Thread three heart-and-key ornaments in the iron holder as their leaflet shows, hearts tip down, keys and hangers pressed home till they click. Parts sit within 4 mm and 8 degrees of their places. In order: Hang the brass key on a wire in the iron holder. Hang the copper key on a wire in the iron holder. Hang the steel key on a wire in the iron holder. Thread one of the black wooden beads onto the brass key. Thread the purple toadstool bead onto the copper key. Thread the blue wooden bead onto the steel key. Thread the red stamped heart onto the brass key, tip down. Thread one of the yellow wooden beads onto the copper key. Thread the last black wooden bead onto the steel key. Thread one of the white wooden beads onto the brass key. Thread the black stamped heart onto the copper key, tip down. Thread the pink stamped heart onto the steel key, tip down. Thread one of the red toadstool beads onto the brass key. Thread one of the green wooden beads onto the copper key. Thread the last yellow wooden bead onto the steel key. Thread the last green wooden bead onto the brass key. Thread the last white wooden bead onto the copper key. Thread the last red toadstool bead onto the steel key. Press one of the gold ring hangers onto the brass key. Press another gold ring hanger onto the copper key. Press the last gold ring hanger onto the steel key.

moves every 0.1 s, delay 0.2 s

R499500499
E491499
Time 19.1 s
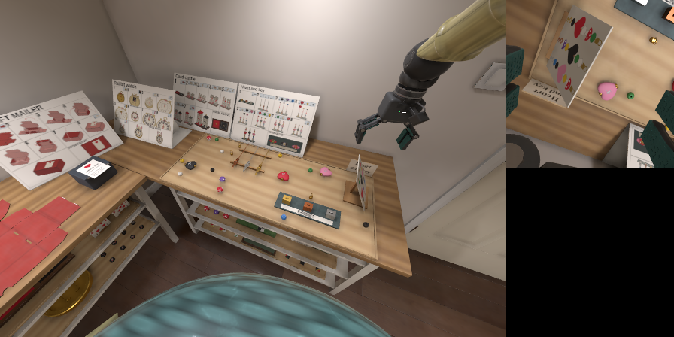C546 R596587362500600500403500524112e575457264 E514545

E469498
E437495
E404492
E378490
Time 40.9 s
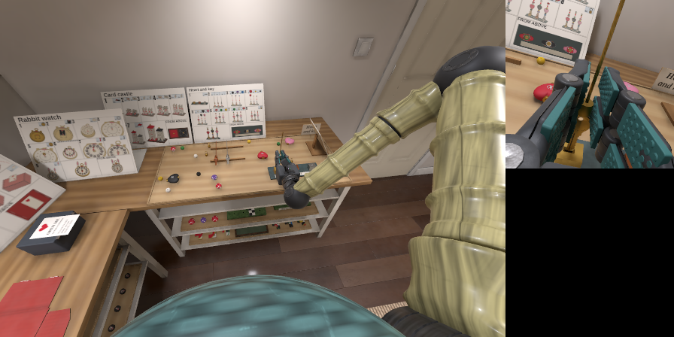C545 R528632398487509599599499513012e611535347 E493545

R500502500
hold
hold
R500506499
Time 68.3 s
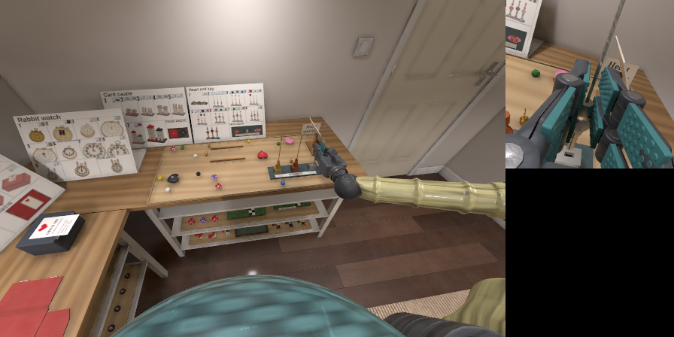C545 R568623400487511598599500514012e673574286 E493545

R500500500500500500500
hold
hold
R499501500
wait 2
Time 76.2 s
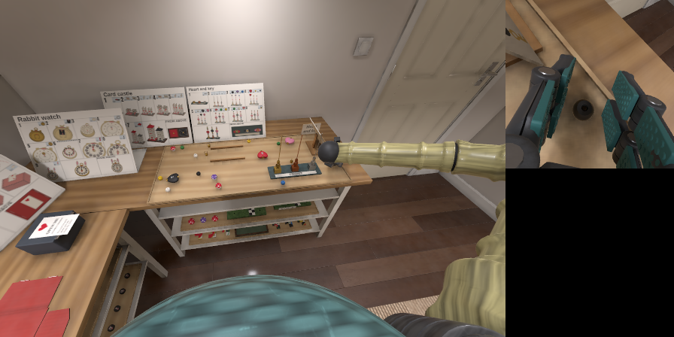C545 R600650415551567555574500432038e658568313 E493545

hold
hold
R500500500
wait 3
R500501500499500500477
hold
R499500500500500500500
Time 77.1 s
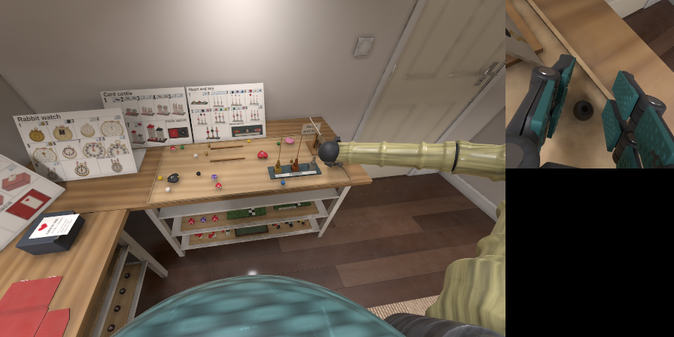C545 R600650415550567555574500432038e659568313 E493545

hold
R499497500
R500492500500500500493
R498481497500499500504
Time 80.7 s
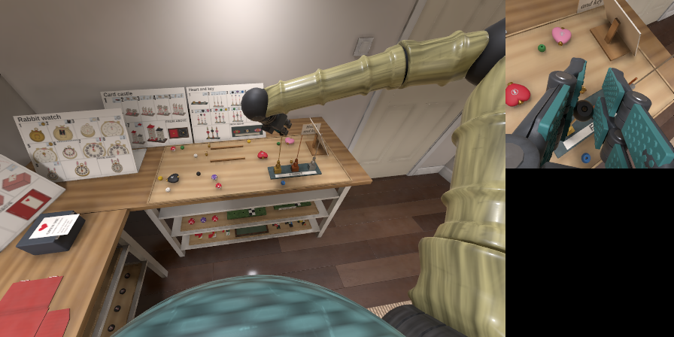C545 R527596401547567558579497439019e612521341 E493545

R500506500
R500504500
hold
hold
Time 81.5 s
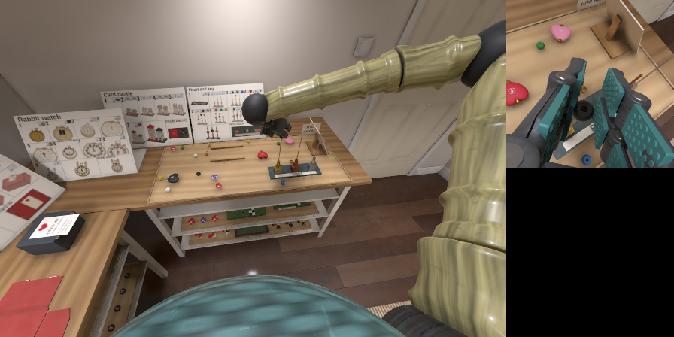C545 R528600401547567558579496439019e611523342 E493545

R500540499
R500540499
R500535499
R499530499e497516508
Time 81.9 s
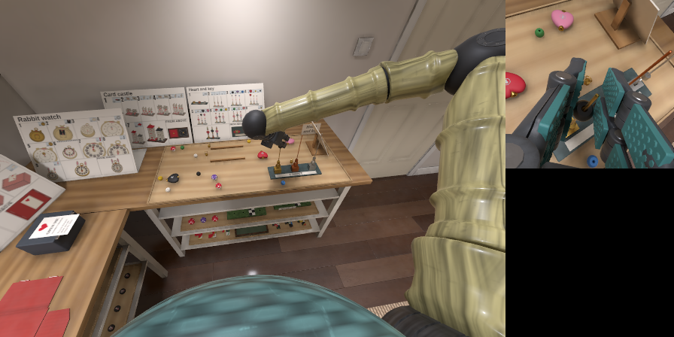C545 R528614401548567558579496439019e609529346 E493545

R500524499
R500519500
R499513499
R499508499500500500518
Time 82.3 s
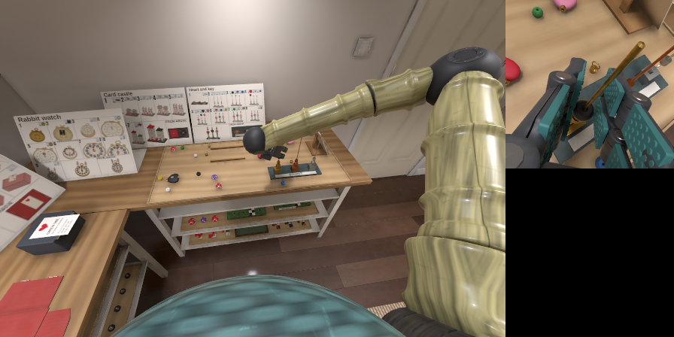C545 R528627401548566558579496439019e607536350 E493545

hold
hold
hold
hold
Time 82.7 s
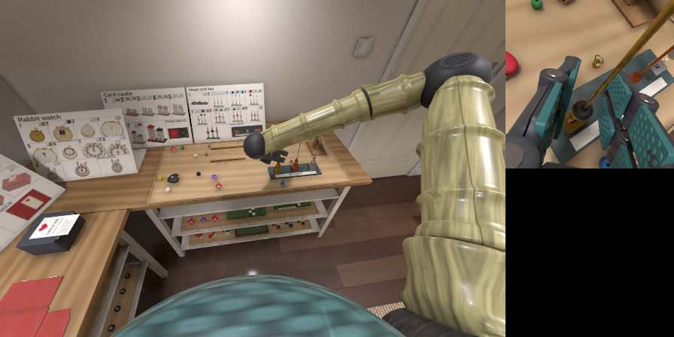C545 R528631401547567558579496439037e606538351 E493545

hold
R497497497
R493492492
R487485485500499500500
R480481479500498500500
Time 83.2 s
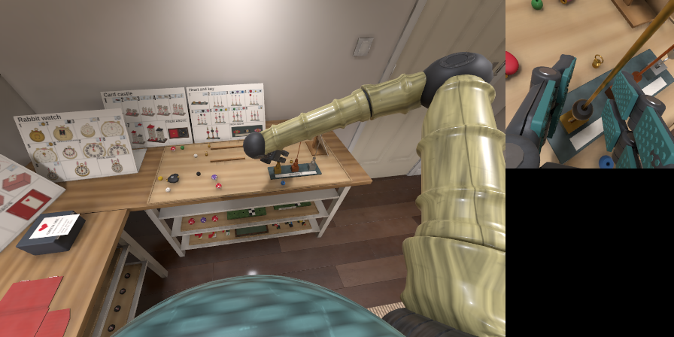C545 R527630400547567558579496439038e606538351 E493545

R469486476499494501500
R457493475499489501506
R449500479499484501500
R444504485500481501500
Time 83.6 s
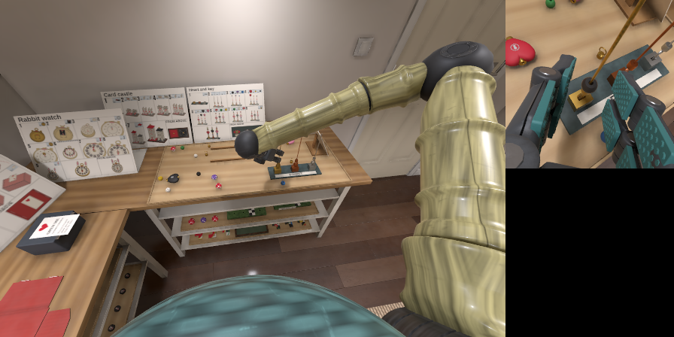C545 R518623392544567560582497443038e601533352 E493545

R442507493500480501500
R442509498500480501500e469504510
R442511502501480501500
R442512505501480501500
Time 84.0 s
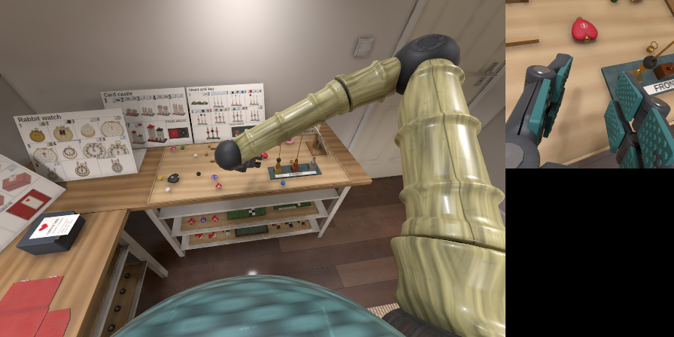C545 R495624385526568569594497466044e586531356 E493545

R443515508501481501500
R446518508501483501500
R452520508500485502500
R461519507500488502500
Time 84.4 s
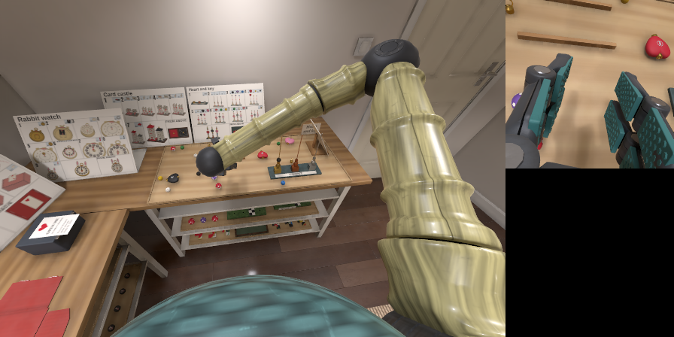C545 R470628387506567574600498494044e572535361 E493545

R474516505500492501500
R486512503500495501500
R494508501
hold
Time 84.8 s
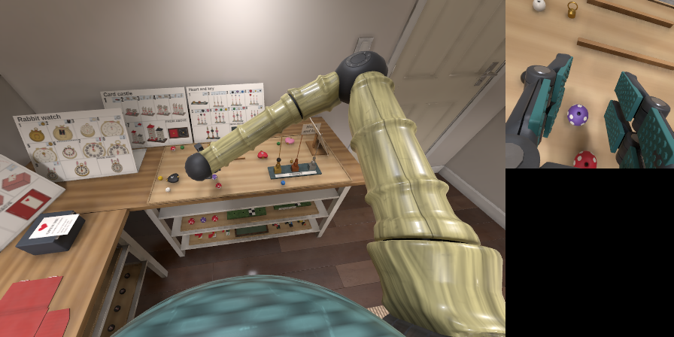C545 R452636390492567574599499511044e561541364 E493545

hold
hold
hold
hold
R501501500
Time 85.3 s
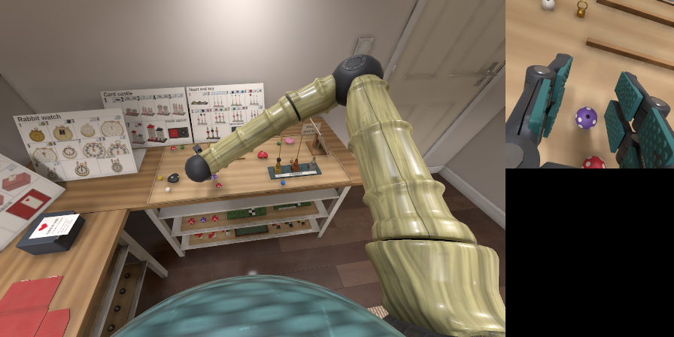C545 R451638390490567573599500514044e561542364 E493545

hold
R500501500
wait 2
R504507502
R507514503
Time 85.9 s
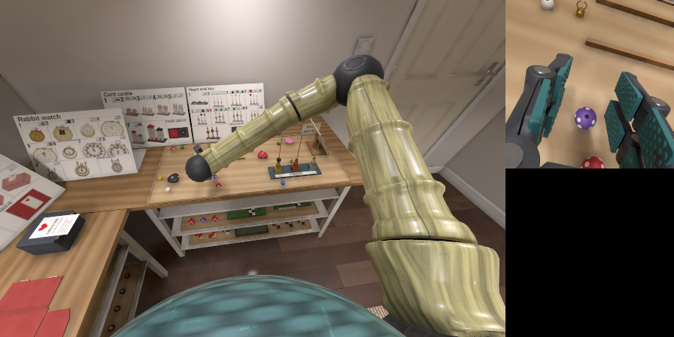C545 R451638390490567573599500514044e561542364 E493545

R506523503
R503528501
R501525500
R500515500
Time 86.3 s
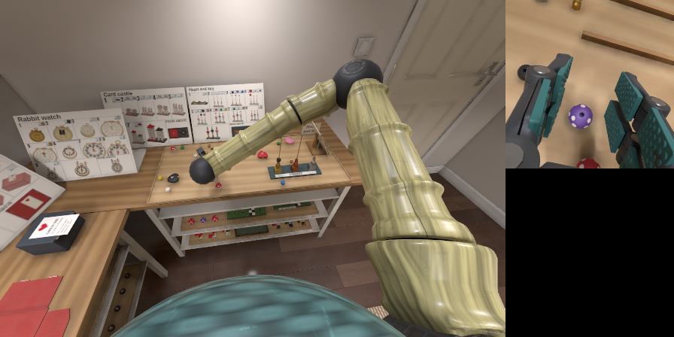C545 R453643391490567573599500514044e562546365 E493545

R500507499
hold
hold
hold
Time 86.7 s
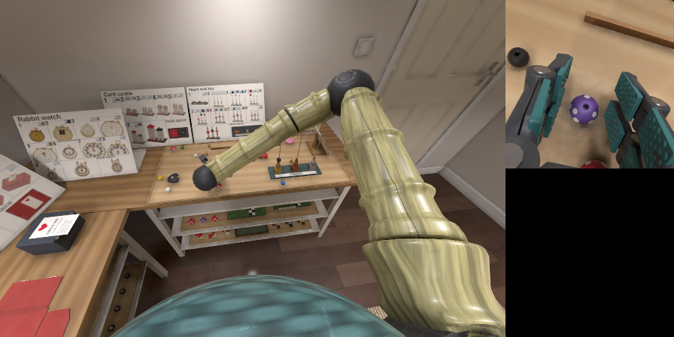C545 R453650391490567573599500513044e561551366 E493545

R500501500500500500478
hold
hold
hold
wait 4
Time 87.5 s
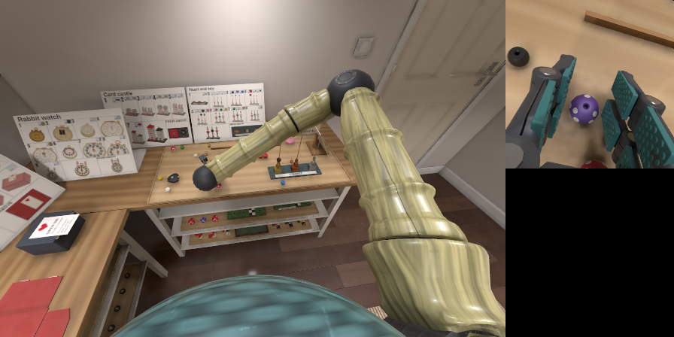C545 R453650391490567573599500514027e561551366 E493545

R500497500
R500490500500500500494
R503478499
R509465498
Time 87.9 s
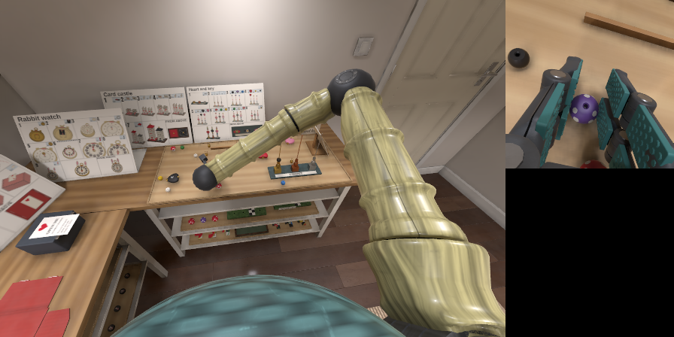C545 R454649391490567573599500514026e561550366 E493545

R519457497
R531455495
R539456494500500500500
R545458493
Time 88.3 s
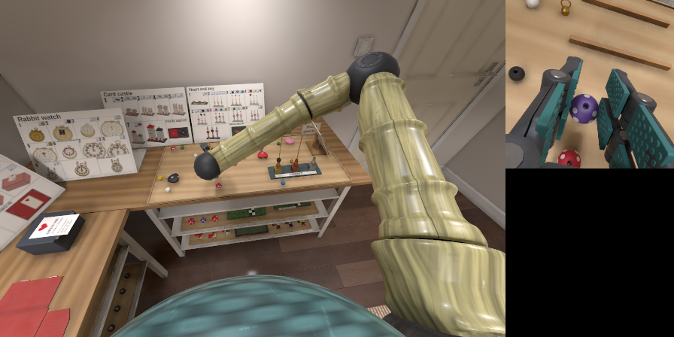C545 R460633390490567573599500514026e568540363 E493545

R548461493
R550464493
R551467494
R553469494
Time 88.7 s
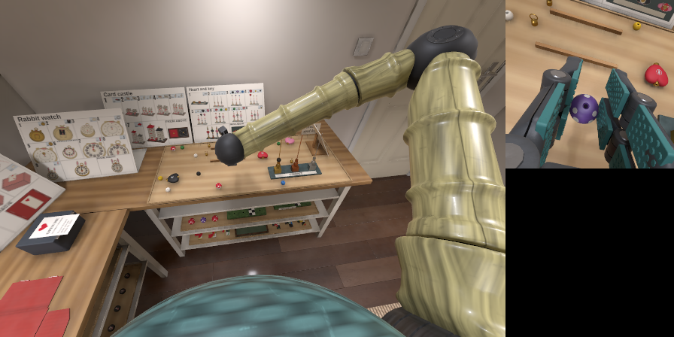C545 R482613386489567573599500514026e598525350 E493545

R555472495
R557474497
R558476499
R559479501
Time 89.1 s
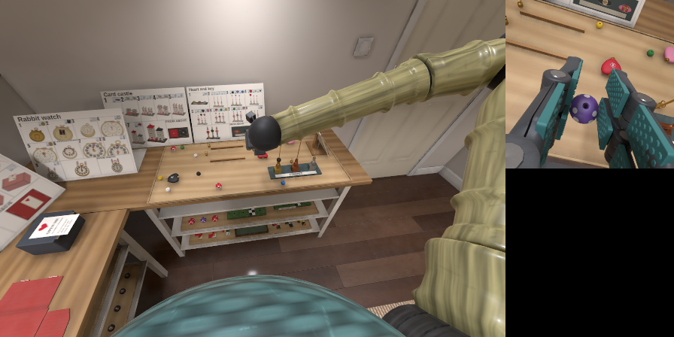C545 R503601384489567573599500514026e618522337 E493545

R559484505
R560489509
R556495514
R548503519
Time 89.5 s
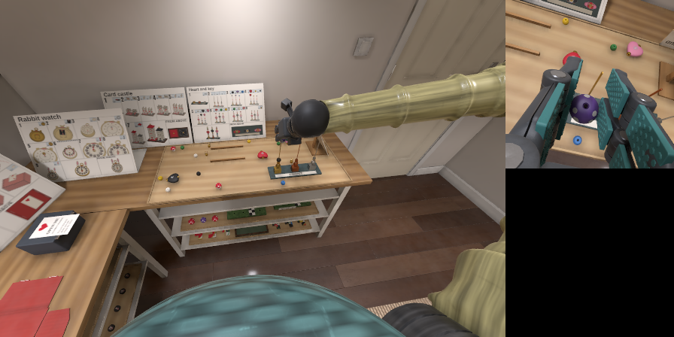C545 R531591386489567573599500514026e651529310 E493545

R533508521
R516510517
R504508511501500499500
hold
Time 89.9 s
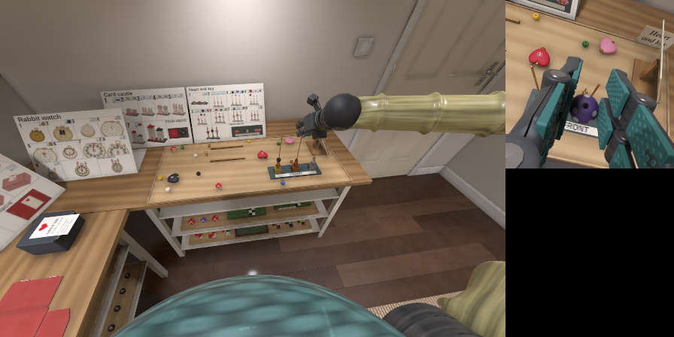C545 R546593393489567573599501514026e660537300 E493545

R499502500
hold
hold
hold
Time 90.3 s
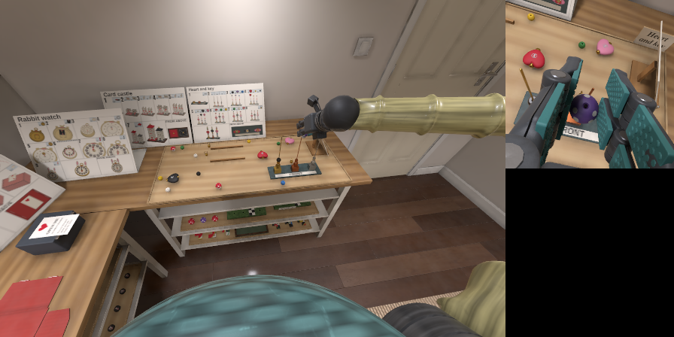C545 R547594395490567574599500514026e660538301 E493545

hold
hold
R499500500
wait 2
R499501499
hold
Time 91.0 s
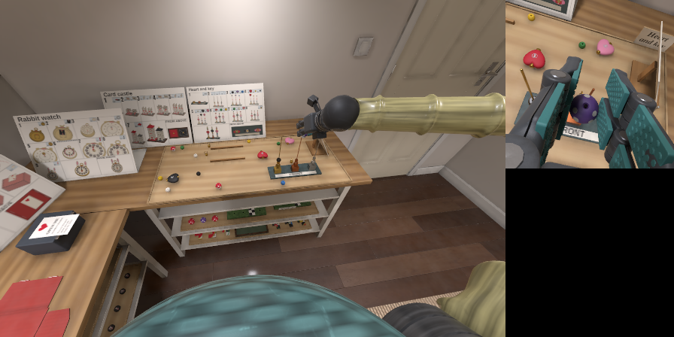C545 R546594395490567574599500514026e660538301 E493545

R499501501
R500501505
R501501510
R503502517500500501500
R503504521e498503506
R502506515500500501500
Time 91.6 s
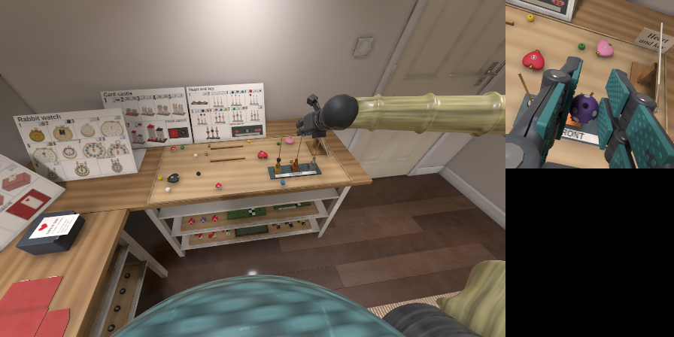C545 R547594397490567574599500514026e659538302 E493545

R501508507500500501500
R500507502
R500507500
R500508500
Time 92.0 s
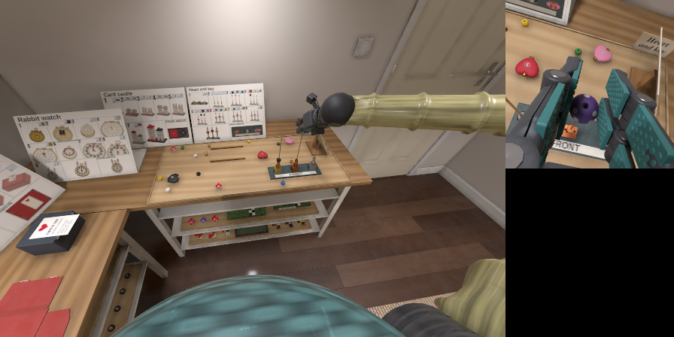C545 R548597403489567573599501514026e658540304 E493545

R499507500
hold
hold
R500501500
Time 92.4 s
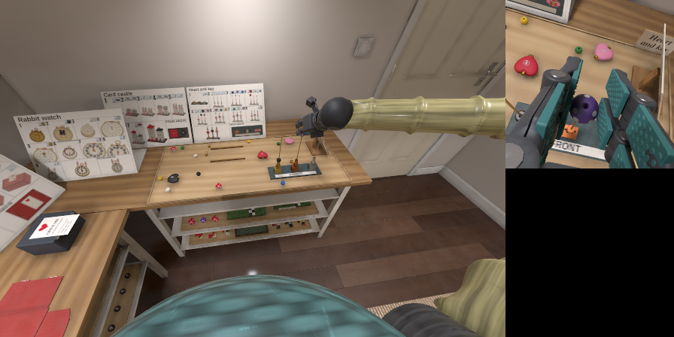C545 R548599404488567573599502514026e658541305 E493545

hold
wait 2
R499507499
R499515499
R500526500
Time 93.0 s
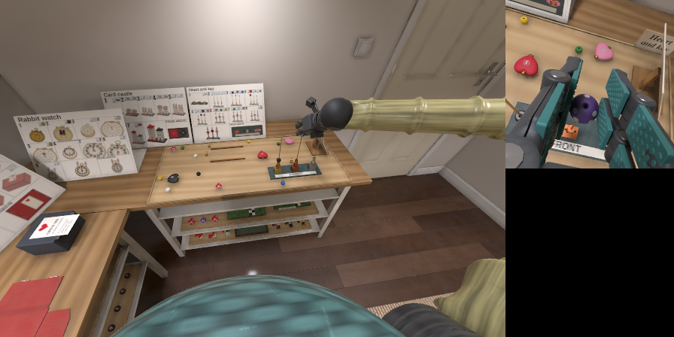C545 R548600404488567573599502514026e658541305 E493545

R500536500
R499539500
R499539499
R499536499
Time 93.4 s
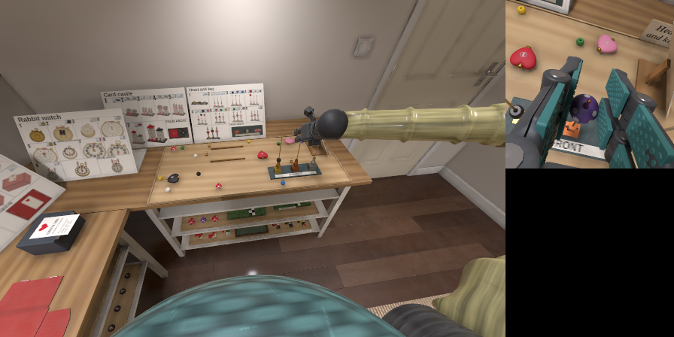C545 R548610404488567573599502514026e658544307 E493545

R500531499
R500524499
R499518499
R499513499
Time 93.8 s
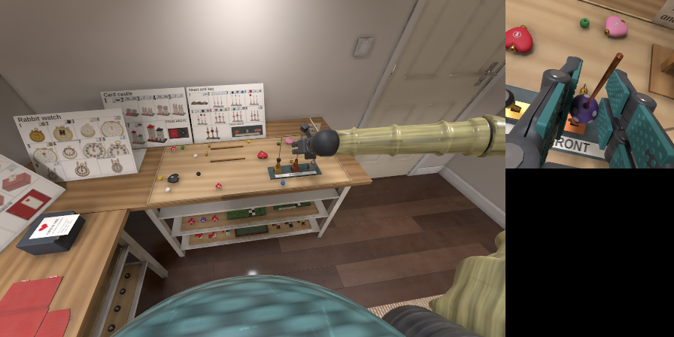C545 R548625404488567573599502514026e657549311 E493545

R499508500499500500518
hold
R500502499500500500500
hold
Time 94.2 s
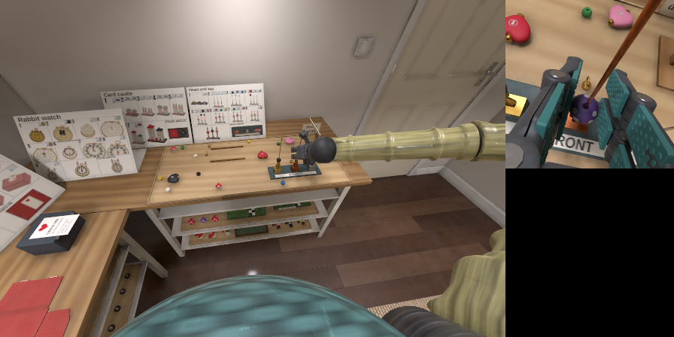C545 R547631404488567573599502514026e656551313 E493545

R500501500
hold
hold
hold
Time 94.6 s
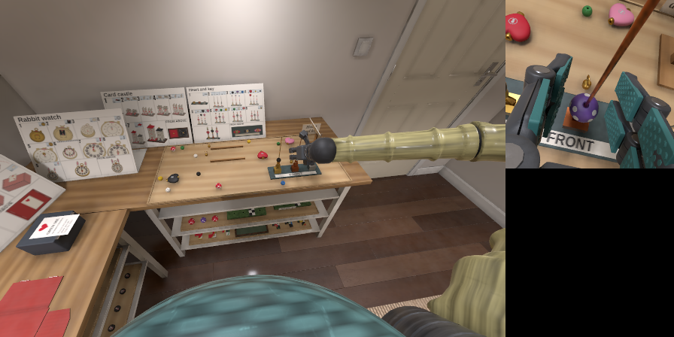C545 R547631404488567573599502514044e656552313 E493545

R500497495
R501492490
R502487485500502500500
R501485480500505500494
R496489477498509499500
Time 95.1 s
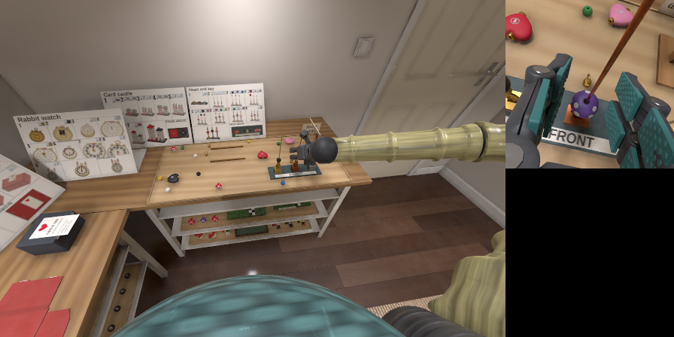C545 R548629401488567573599502514044e657551311 E493545

R489495475496512499500
R476506475495509499500
R466517477496504499500
R465526483500502499500e465500540
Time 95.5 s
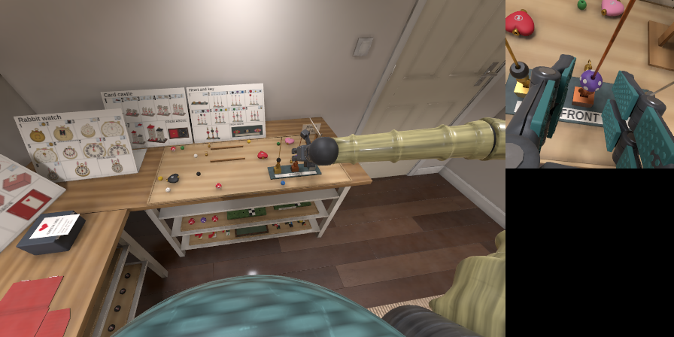C545 R546624392497569572600502502038e656548312 E493545

R470530489504502499500e468509538
R481525494504501499500
R490516498503501500500
R496507499502501500500
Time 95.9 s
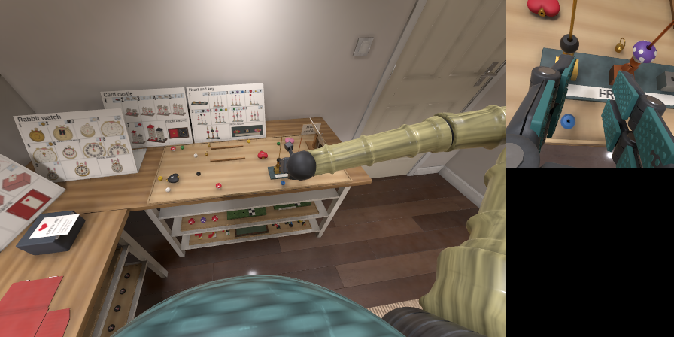C545 R533634384502569572600500497038e642548329 E493545

hold
R499501500
hold
R500502500
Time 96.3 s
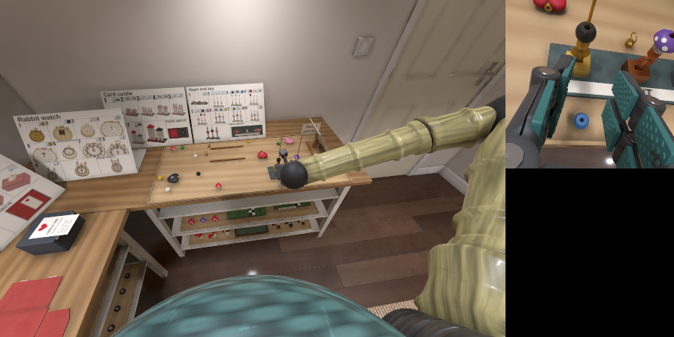C545 R530638383503567574600500496038e638550333 E493545

R502508499
R504515499
R504523499
R502528499
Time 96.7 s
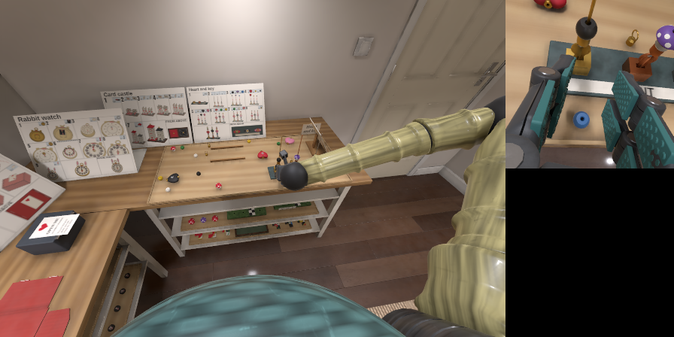C545 R531640383503567574600500496038e638550334 E493545

R500523499
R500515499
R500507499
hold
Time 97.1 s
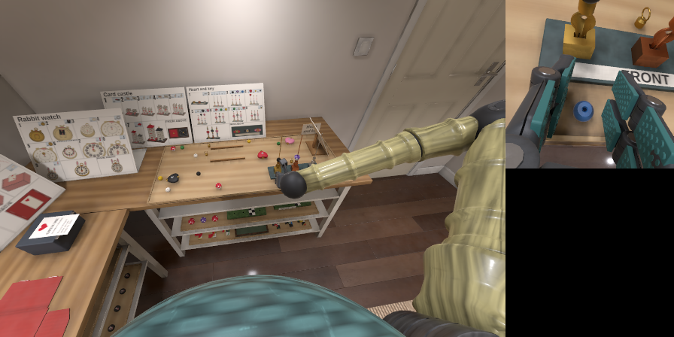C545 R532649383503567574600500496038e637556336 E493545

hold
R500501500500500500477
hold
hold
hold
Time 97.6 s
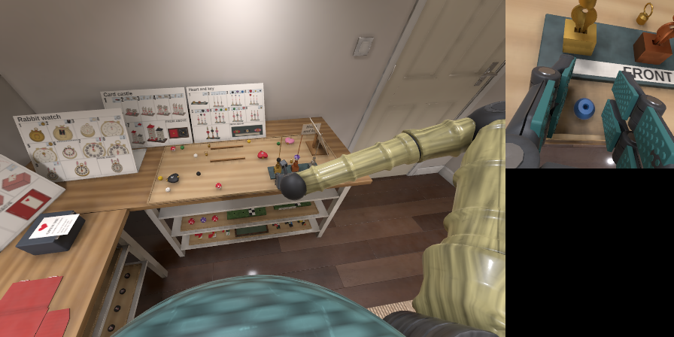C545 R532650383503567574600500496038e637557336 E493545

R499500500
R499495500
R500488500500500500493
R502477501499500500504
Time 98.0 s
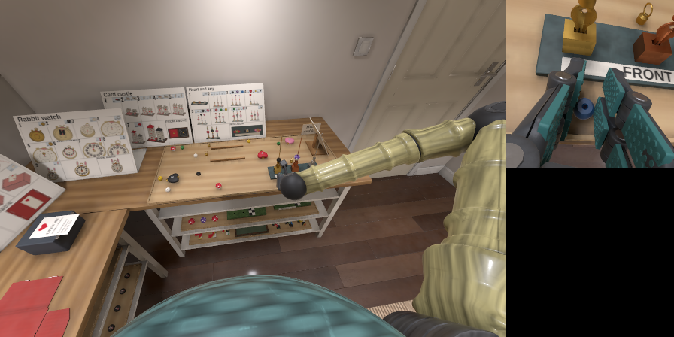C545 R532650383503567574600500496020e636557336 E493545

R504465502497501501500
R508456502494502501500
R513451502493502500500
R517449504496503500500
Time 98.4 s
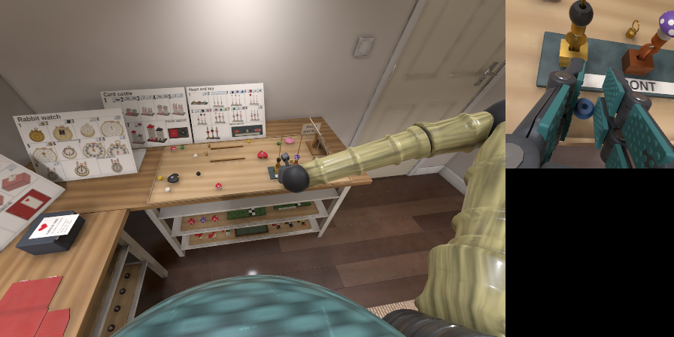C545 R533640384503568573600500495020e640551332 E493545

R521449505498504500500
R527452508500504500500
R531456511502503499500
R535461515504502499500e526504465
